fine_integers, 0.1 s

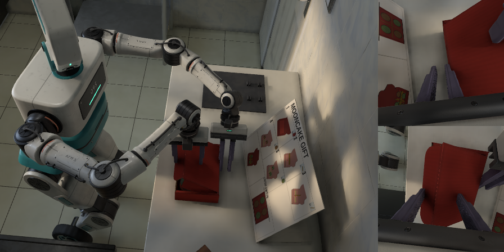R 509 -86 124, 4 1 -100, 98 17 4, 76. L 640 -33 46, 11 -56 -82, -98 -18 -1, 19. Base. Camera 644 -799 1256, -12 60 -79, 97 24 4
50946,-8565,12444,20024,23884,538,7647,63983,-3345,4555,20529,-17213,6518,1948,0,0,0

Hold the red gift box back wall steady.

52047,-8447,10843,19976,23829,616,7543,63928,-3404,4518,20510,-17200,6492,2004,-6,1,2
